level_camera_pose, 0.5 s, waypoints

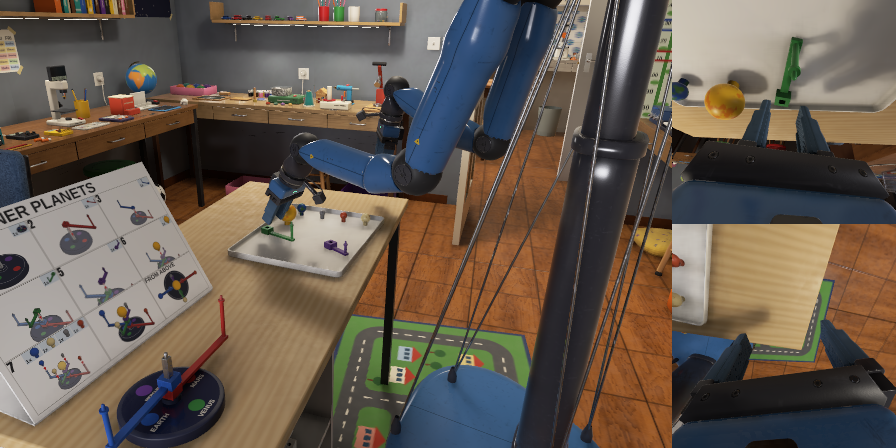R 148 395 1484, -13 99 11, -10 -12 99, 94. L -157 474 1210, -40 88 27, -57 0 -82, 36. Base. Camera 535, 1 38 93, 100 -2 0
R537599621487599511490488599094 L461618553460588527443500418036 B500500500

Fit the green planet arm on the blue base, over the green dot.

L457627556460587528442500418036
